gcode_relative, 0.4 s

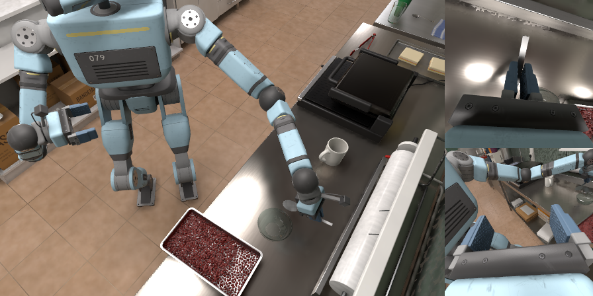R 464 -54 378, -29 95 -7, 96 29 -5, 94. L 748 613 115, 27 33 -90, 75 -66 -1, 9. Camera 1101 253 1023, -59 8 -80, 15 99 0

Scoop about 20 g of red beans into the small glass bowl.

T1 G91 G1 X0.0 Y-0.1 Z0.0
T2 G91 G1 X48.5 Y-73.9 Z12.2 A4.9 B-4.5 C3.1 S0.0
